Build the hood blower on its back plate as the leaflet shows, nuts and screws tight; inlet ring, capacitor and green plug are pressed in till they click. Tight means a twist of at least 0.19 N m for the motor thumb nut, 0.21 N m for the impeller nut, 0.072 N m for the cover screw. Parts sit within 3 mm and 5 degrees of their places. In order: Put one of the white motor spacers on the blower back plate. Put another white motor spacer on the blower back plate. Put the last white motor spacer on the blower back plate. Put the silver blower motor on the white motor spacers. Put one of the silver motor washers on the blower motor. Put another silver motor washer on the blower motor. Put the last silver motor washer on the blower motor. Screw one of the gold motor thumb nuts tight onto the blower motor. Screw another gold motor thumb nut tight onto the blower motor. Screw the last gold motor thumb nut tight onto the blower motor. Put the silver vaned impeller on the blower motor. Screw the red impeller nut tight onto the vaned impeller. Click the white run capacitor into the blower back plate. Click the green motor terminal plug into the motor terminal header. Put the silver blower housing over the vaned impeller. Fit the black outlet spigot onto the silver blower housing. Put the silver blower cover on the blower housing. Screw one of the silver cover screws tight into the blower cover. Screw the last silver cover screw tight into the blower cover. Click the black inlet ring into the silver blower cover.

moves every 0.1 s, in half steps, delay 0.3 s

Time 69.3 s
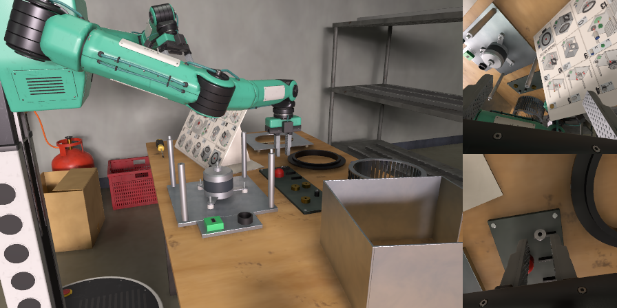C517 R538591542499600499596501526026e482525467 L456522568532588465553514584110e402499667

R498510498
R498526498
R496538498502498500500
R494542498
R496538498
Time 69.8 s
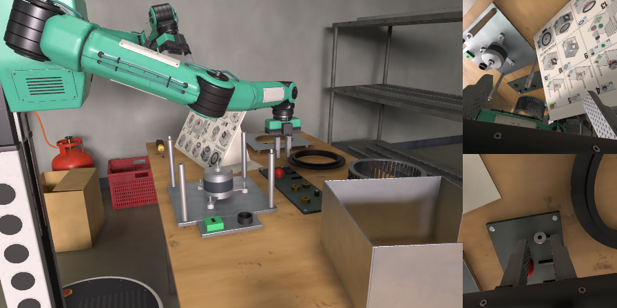C517 R538594542500600499597500526026e481526469 L456522568532588465553514584110e402499668

R498526498
R498510498
hold
R498498498
hold
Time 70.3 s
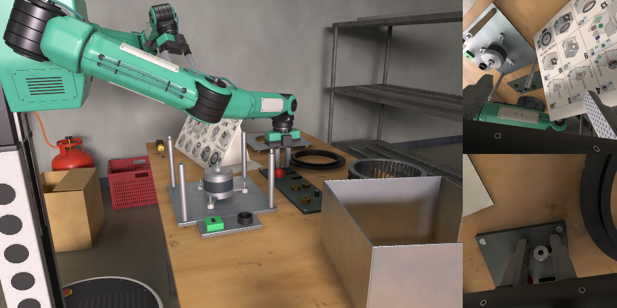C517 R538602542500600500596500526026e480529470 L456522568532588465553514584110e402499668

R498498498500500500497
R498498498500500500496
R498498498500500500497
hold
R498498498500500498497
hold
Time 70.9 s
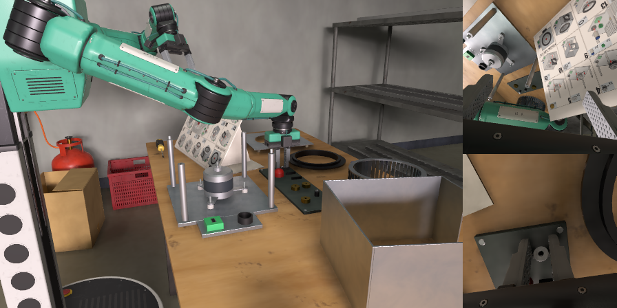C517 R538602542500600500596500527022e480529471 L456522568532588465553514584110e402499668

R496498498500500500497
hold
hold
R498498498500500500496
R498498498500500500508
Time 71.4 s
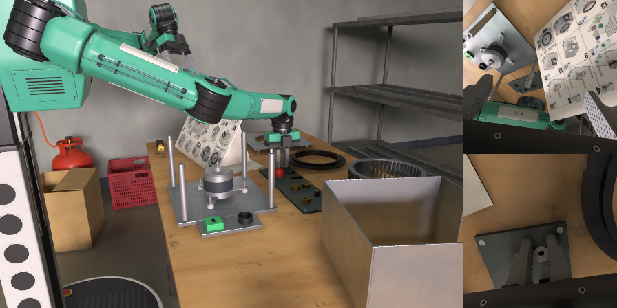C517 R538603542500600500596500527017e480529470 L456522568532588465553514584110e402499668

R498494498
R498480498
R496464496502500500500
R489452487506494504500
R480448475509484509500
R470464464511476513500e502506448
R463482455515470517500
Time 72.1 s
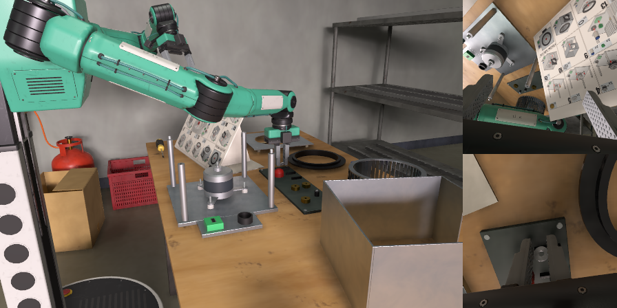C517 R537598542500600501596500527017e481528469 L456522568532588465553514584110e402499668

R459494453517468519500
R461494453517470519500
R459494453515470519500
R459492453515468519500
R459494451515468519500
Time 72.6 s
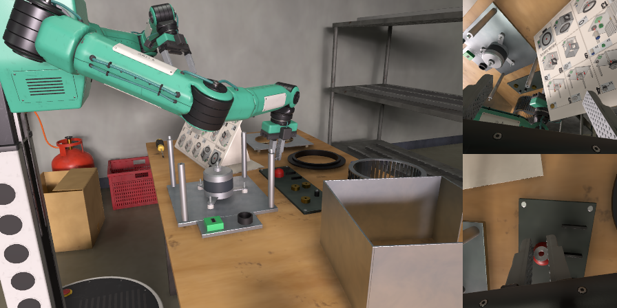C517 R529591532486598511586507550017e481529453 L456522568532588465553514584110e402499668

R461492453517468517500
R461492451517470517500
R459492451515470517500
R459492451515468519500
R459490451515468519500
